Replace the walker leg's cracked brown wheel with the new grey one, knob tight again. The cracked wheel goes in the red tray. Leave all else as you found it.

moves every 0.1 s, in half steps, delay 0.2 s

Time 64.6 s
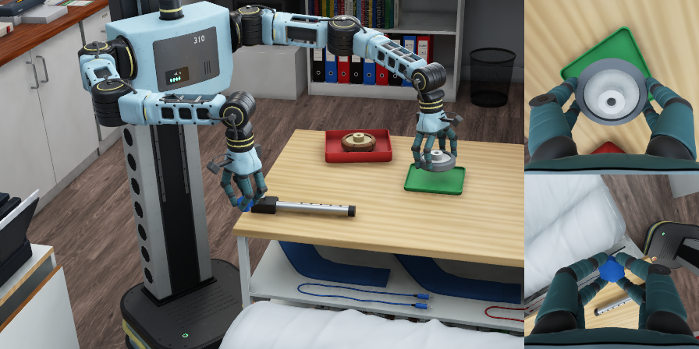C527 R478709634500600500434500575009t519488630i519513630m481513630r481488630e406656663 L603725712510599488424500435086t519551631i519449632m481449632r481551632e548659777

Ri505481491m505480490r505519490 L400434480500480500500i500522501
Ri505481491m505480490r505519490 L376466474500482500500e503476528
Ri505482491m505480490r505519490 L365484470501482502500t499486500i500523500m500522500r500478500e499482516
Ri505482491m505480491r505519490 L363496470499482503500e499486498
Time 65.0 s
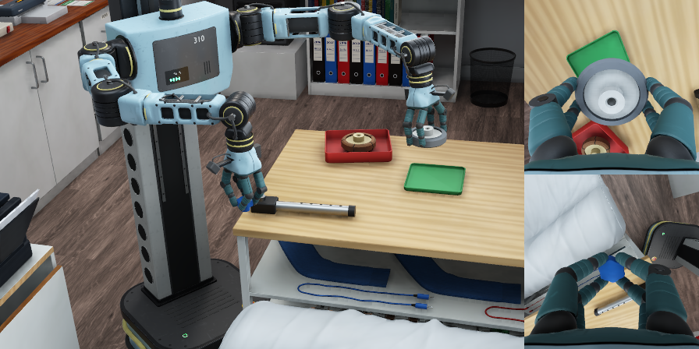C527 R477709634500600500434500575009t519488630i519513630m481513630r481488630e406656663 L593708710512599489432500426086t519551632i519449632m481449632r481551632e549651783

Ri505482491m505480491r505519490 L363498470499484503500t499485501i500525500m500524500r500477500
Ri505481491m505480491r505519490 L363500470501484502500t500486501i500523500m500522500r500478500
Ri505481491m505480490r505519490 L361498471501484502500t500488502i500521501m500520501r500481501
Ri505481491m505480490r505519490 L361500471501484502500t500488501i500520501m500518501r500482501
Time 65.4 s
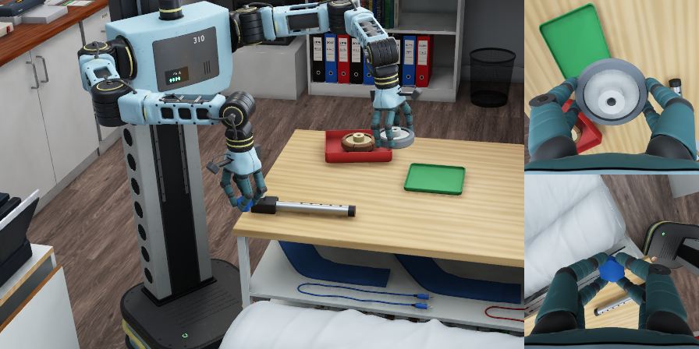C527 R477709634500600500434500575009t519488630i519513630m481513630r481488630e406656663 L568706704514599490442500419086t519551631i519449632m481449632r481551632e549648785

Ri505482491m505480490r505519490 L361498471499484503500t499489501i500519501r500483501
Ri505482491m505480491r505519491 L363500470499484503500t499485500i500523500m500522500r500478500
Ri505482491m505480491r505519491 L363500470501482502500t499484501i500525500m500524500r500476500e479490432
Ri505481491m505480491r505519490 L363500470500482500500e473488426
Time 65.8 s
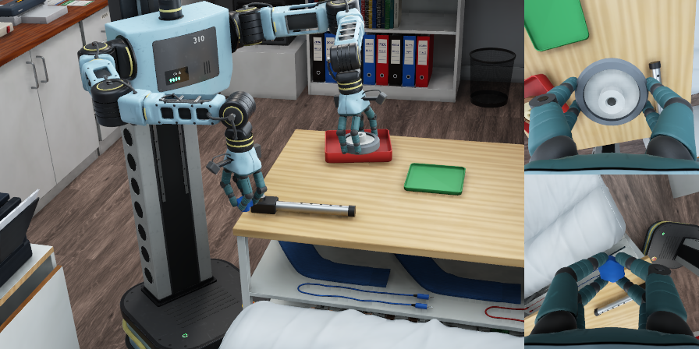C527 R477709634500600500434500575009t519488630i519513630m481513630r481488630e406656663 L547707699514599492449500414087t519551631i519449632m481449632r481551632e548647780

Ri505482491m505480491r505519490 L364498471500484500500t500485501i500524500m500523500r500478500e468486424
Ri505482491m505480490r505519490 L365498473498484501500t500486501i500523500m500522500r500479500
Ri505482491m505480490r505519490 L365498473499484503500
Ri505482491m505480490r505519490 L366498472499484503500t499487501i500521501m500520501r500480501
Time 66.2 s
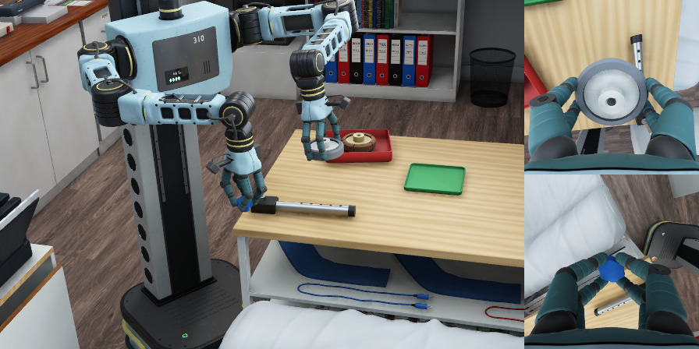C527 R477709634500600500434500575009t519488630i519513630m481513630r481488630e406656663 L524707694515599493458500409086t519551631i519449632m481449632r481551632e544645768

Ri505482491m505480491r505519490 L368500471501484502500
Ri505482491m505480491r505519490 L376500474500484500500m500519501r500481501
Ri505482491m505480491r505519490 L390504478500486500500
Ri505482491m505480490r505519490 L423514486t500487501m500520501
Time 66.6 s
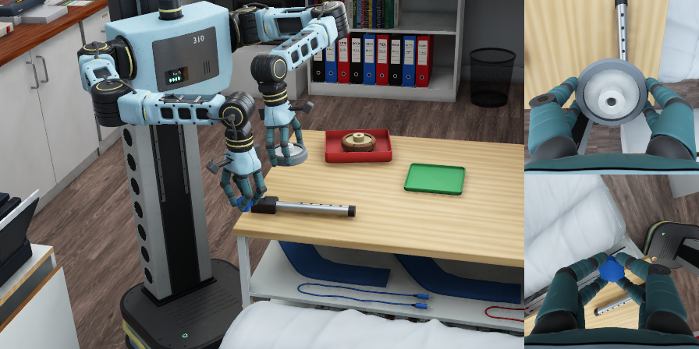C527 R477709634500600500434500575009t519488630i519513630m481513630r481488630e406656663 L501707689515599495467500405086t519551631i519449632m481449632r481551632e536644754

Ri505482491m505480490r505519490 L456522493498496501500
Ri505482491m505480491r505519491 L483520498
Ri505482491m505480491r505519491
Ri505482491m505480491r505519490
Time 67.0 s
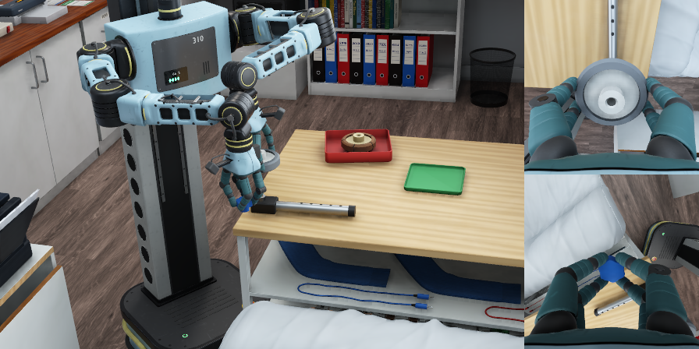C527 R477709634500600500434500575009t519488630i519513630m481513630r481488630e406656663 L486709686516599496474501404086t519551631i519448632m481449632r481551632e527645745

Ri505482491m505480490r505519490
Ri505482491m505481490r505519490
Ri505482491m505481491r505519491
Ri505482491m505481491r505519490
Ri505482491m505481491r505519490 L502500504
Ri505482491m505481491r505519490
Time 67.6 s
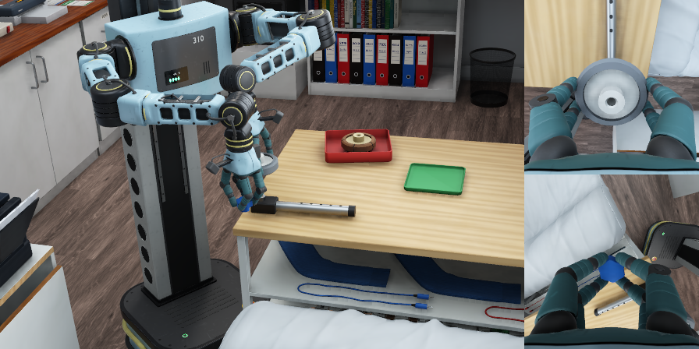C527 R477709634500600500434500575009t519488630i519513630m481513630r481488630e406656663 L485710685516599496474500403086t519551631i519448632m481449632r481551632e527645745

Ri505482491m505481491r505519490 L502500504
Ri505482491m505481491r505519490 L502498504
Ri505482491m505481491r505519490
Ri505481491m506481491r505519490
Ri505481491m506481491r505519490
Ri506482491m506481491r505519490 L499500503
Ri506482491m506481491r505519490 L498504501
Ri506482491m506481491r505519490 L498508501
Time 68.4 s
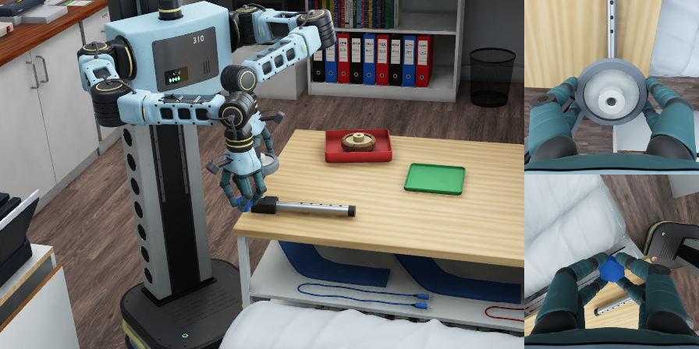C527 R477709634500600500434500575009t519488630i519513630m481513630r481488630e406656663 L486711686516599496474500403086t519551631i519448632m481449632r481551632e527646745

Ri506481491m506481491r505519490 L498510501
Ri506481491m506481491r505519490 L499510503
Ri506481491m506481491r506519490 L499510503
Ri506482491m506481491r506519490 L499510503
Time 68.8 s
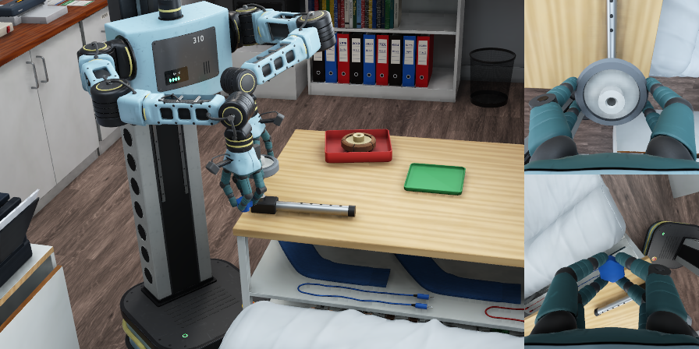C527 R477709634500600500434500575009t519488630i519513630m481513630r481488630e406656663 L485713685516599496474500403086t519551631i519448632m481449632r481551632e527646744

Ri506482491m506481491r506519490
Ri506482491m506481491r506519490
Ri506481491m506481491r506519490
Ri506481491m506481491r506519490
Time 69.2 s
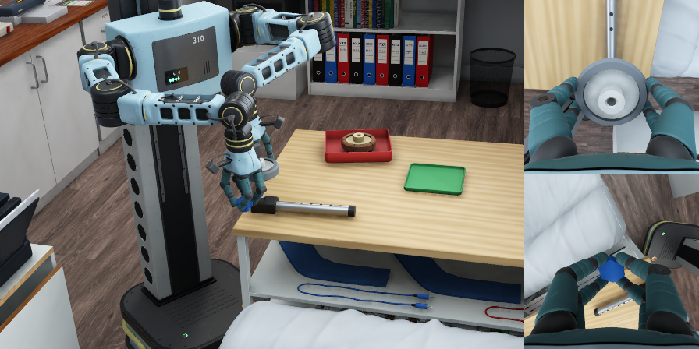C527 R477709634500600500434500575009t519488630i519513630m481513630r481488630e406656663 L485714685516599496474500404086t519551631i519448632m481449632r481551632e527647744

Ri506481491m506481491r506519490
Ri506482491m506481491r506519490 L501504502
Ri506482491m506481491r506519490 L501514502
Ri506482491m506481491r506519490 L501528502
Ri506481491m506481491r506519490 L499540503
Ri506481491m506481491r506519490 L499544503
Ri506481491m506481491r506519490 L499544503
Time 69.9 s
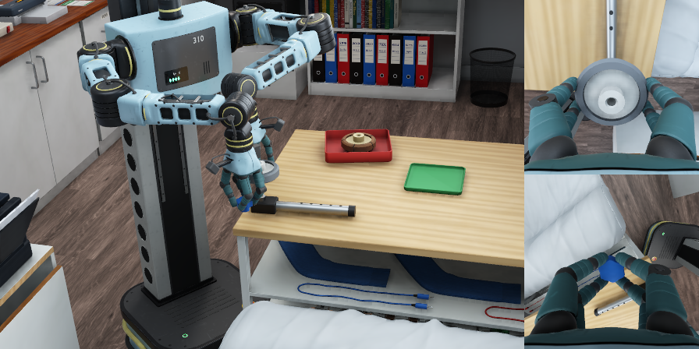C527 R477709634500600500434500575009t519488630i519513630m481513630r481488630e406656663 L485717685516599496474500404086t519551631i519448632m481449632r481551632e527649744

Ri506481491m506481491r506519490 L500538504
Ri506481491m506481491r506519490 L501528502
Ri506482491m506481491r506519490 L499518503
Ri506482491m506481491r506519490 L499510503
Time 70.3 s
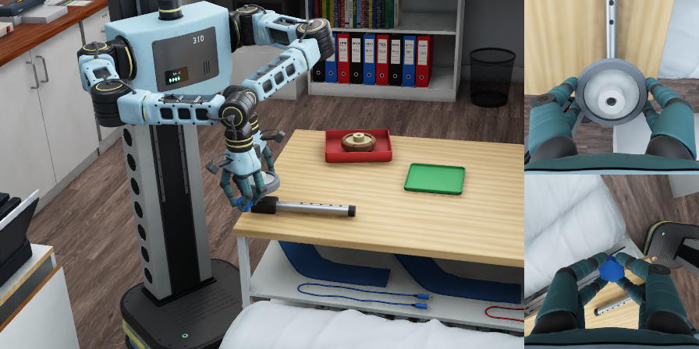C527 R477709634500600500434500575009t519488630i519513630m481513630r481488630e406656663 L486724685516599496474500403086t519551631i519448632m481449632r481551632e526652743

Ri506481491m506481491r506519490
Ri506481491m506481491r506519490
Ri506481491m506481491r506519490
Ri506481491m506481491r506519490
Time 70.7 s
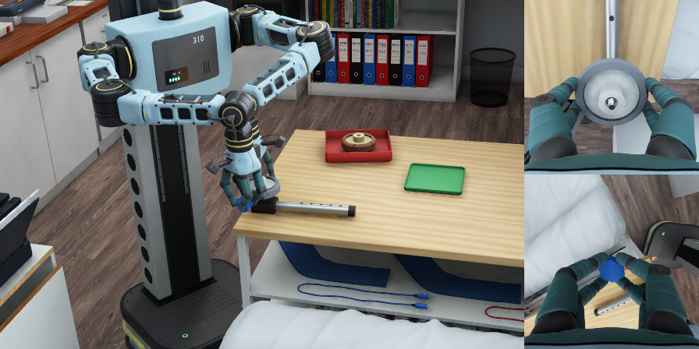C527 R477709634500600500434500575009t519488630i519513630m481513630r481488630e406656663 L485727685516599496474500404087t519551631i519448632m481448632r481552632e526653743

Ri506481491m506481491r506519490 Lt499492501i501512501m501511501r501489501
Ri506481491m506481491r506519490 Lt500499500i500501500m500501500r500499500
Ri506481491m506481491r506519490 Lt500502500i500498500m500498500r500502500
Ri506481491m506481491r506519490 Lt500504500i500496500m500496500r500504500
Ri506481491m506481491r506519490 Lt500507500i500494500m500494500r500506500
Ri506481491m506481491r506519490 Lt500507500i500494500m500493500r500507500
Ri506481491m506481491r506519490 Lt500504500i500497500m500497500r500504500
Ri506481491m506481491r506519490 Lm500499499r500501499
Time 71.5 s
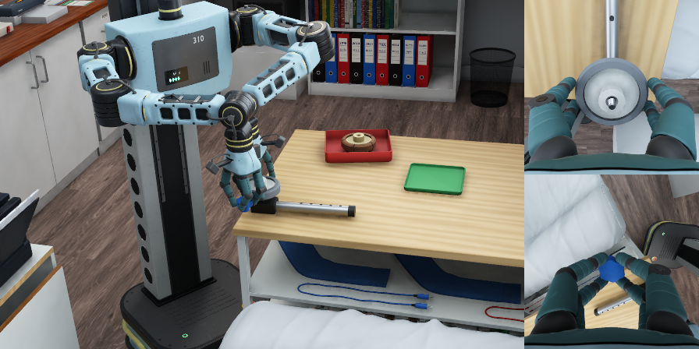C527 R477709634500600500434500575009t519488630i519513630m481513630r481488630e406656663 L485727685516599496474500404098t519557631i519443632m481443632r481557632e526653743

Ri506481491m506481491r506519490 L501492502m500500499r500500499
Ri506481491m506481491r506519490 L501476502
Ri506481491m506481491r506519490 L501450502501500502500
Ri506481491m506481491r506519490 L505424502
Ri506481491m506481491r506519490 L525422496501500506500
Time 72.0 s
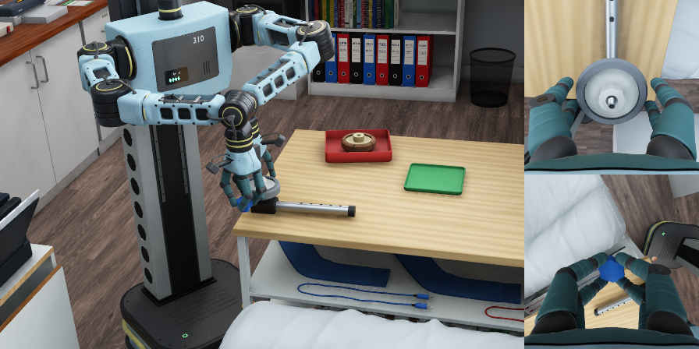C527 R477709634500600500434500575009t519488630i519513630m481513630r481488630e406656663 L485726685516599496474500404103t519560631i519441632m481441631r481559631e526653743

Ri506481491m506481491r506519490 L565444487501500506500
Ri506481491m506481491r506519490 L599472478502500508500
Ri506481491m506481491r506519490 L620490472502498508500
Ri506481491m506481491r506519490 L625496472502500508500
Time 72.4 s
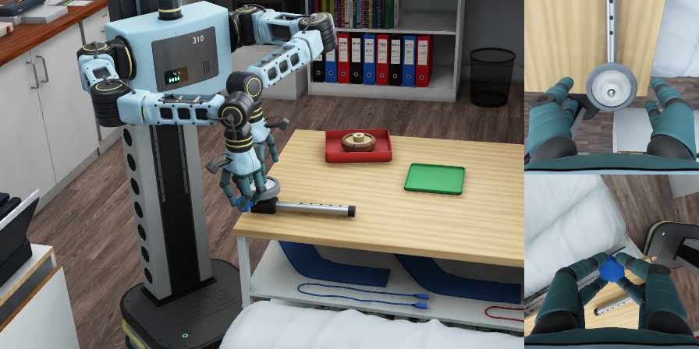C527 R477709634500600500434500575009t519488630i519513630m481513630r481488630e406656663 L489714684513599496474500404103t519560631i519441632m481441631r481559631e529648746

Ri506481491m506481491r506519490 L625498472502500508500
Ri506481491m506481491r506519490 L623500472501500506500
Ri506481491m506481491r506519490 L623508472501500506500
Ri506481491m506481491r506519490 L611526474501500506500
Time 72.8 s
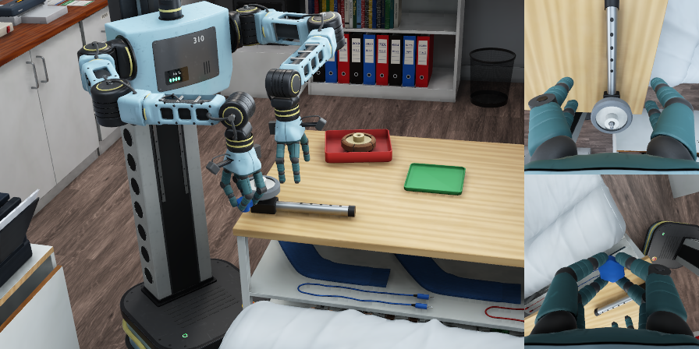C527 R477709634500600500434500575009t519488630i519513630m481513630r481488630e406656663 L510713679507600498474500404103t519560631i519441632m481441631r481559631e534649751

Ri506481491m506481491r506519490 L585554481502500508500
Ri506481491m506481491r506519490 L553570489501500506500
Ri506481491m506481491r506519490 L525568496500500504500
Ri506481491m506481491r506519490 L507550501
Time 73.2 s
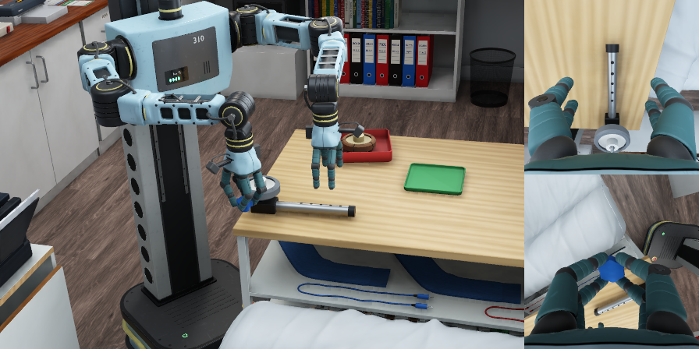C527 R477709634500600500434500575009t519488630i519513630m481513630r481488630e405656663 L530717674502600499474500403103t519560631i519441632m481441631r481559631e534653751

Ri506481491m506481491r506519490 L501526502
Ri506481491m506481491r506519490
Ri506481491m506481491r506519490
Ri506481491m506481491r506519490
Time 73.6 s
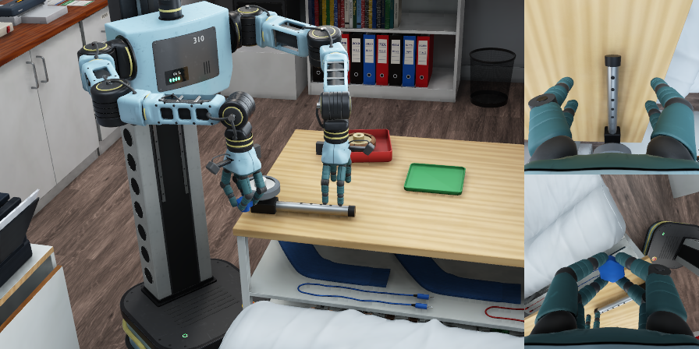C527 R477709634500600500434500575009t519488630i519513630m481513630r481488630e405656663 L533726673500600500474500404103t519560631i519441632m481441631r481559631e533659750

Ri506481491m506481491r506519490
Ri506481491m506481491r506519490
Ri506481491m506481491r506519490
Ri506481491m506481491r506519490 L496498502
Ri506481491m506481491r506519490
Ri506481491m506481491r506519490
Ri506481491m506481491r506519490
Ri506481491m506481491r506519490
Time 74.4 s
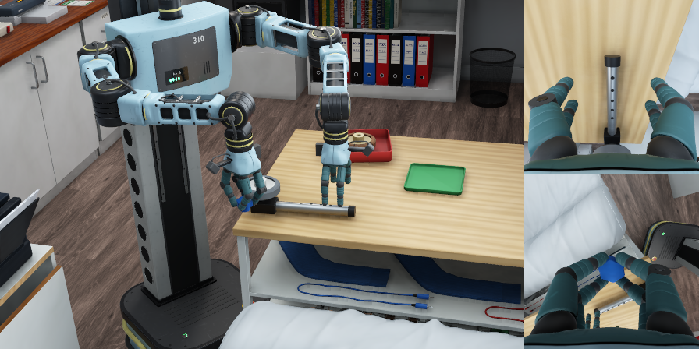C527 R477709634500600500434500575009t519488630i519513630m481513630r481488630e406656663 L533726673500600500474500403103t519560631i519441632m481441631r481559631e533659749

Ri506481491m506481491r506519490
Ri506481491m506481491r506519490 L499500503t500496500i500503500m500505500r500495500
R501498511500496500500i506481491m506481491r506519490 L499512503t500488500i500511500m500512500r500488500
R503498523500490500500i506481490m506481491r506519490 L498528501m500512500r500488500
R506500542500480500500i506481490m506481491r506519490 L498544501t500489500i500510499m500511500r500488500
R508500559500470500500i506481491m506481491r506519490 L496552502t500489500i500510499m500511500r500488500
R510500571500462500500i506481491m506481491r506519490 L496550502t500489500i500511500m500512500r500488500
